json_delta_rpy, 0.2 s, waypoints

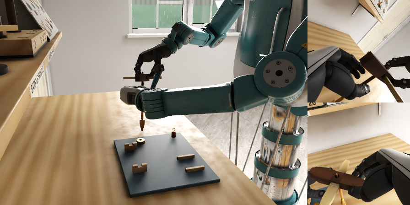R 434 -175 178, 29 67 -68, 87 -49 -11, 19, tips 14 29 124, 23 63 126, 6 63 125. L 463 -112 140, -44 -88 -17, -90 42 13, 24, tips 15 -27 124, 24 -66 125, 7 -66 126. Base. Camera 582 716 388, -18 -93 -33, -98 19 1

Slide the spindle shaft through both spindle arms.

{"right": {"position": {"x": -1.5, "y": 2.4, "z": -2.9}, "rotation": {"roll": -3.1, "pitch": -2.1, "yaw": -0.5}, "grip": 0.05, "thumb": {"thumb_x": 3.2, "thumb_y": 26.7, "thumb_z": -9.9}, "index": {"index_x": -2.3, "index_y": -16.0, "index_z": -6.0}, "middle": {"middle_x": -0.8, "middle_y": -9.3, "middle_z": -3.7}}, "left": {"position": {"x": 2.4, "y": 6.6, "z": 1.5}, "thumb": {"thumb_x": 0.2, "thumb_y": 0.1, "thumb_z": 0.0}, "index": {"index_x": 0.0, "index_y": -0.1, "index_z": 0.0}, "middle": {"middle_x": 0.0, "middle_y": -0.1, "middle_z": 0.0}}}
